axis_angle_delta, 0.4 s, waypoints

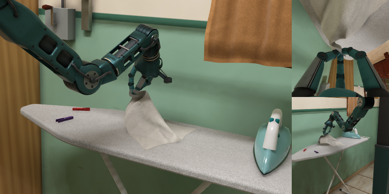R 636 -106 1019, 14 49 -86, -85 51 15, 0, tips 0 -6 153, 10 6 152, -5 3 154. Camera -460 -646 1321, 88 40 -26, 42 -90 6

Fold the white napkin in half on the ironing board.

position: -6.4 1.4 -3.3; rotation: -0.08 -1.00 -0.05 1.6; gripper: 4.1; thumb: 0.0 2.9 -2.0; index: -3.4 -2.0 -2.9; middle: 3.7 -2.2 -3.5
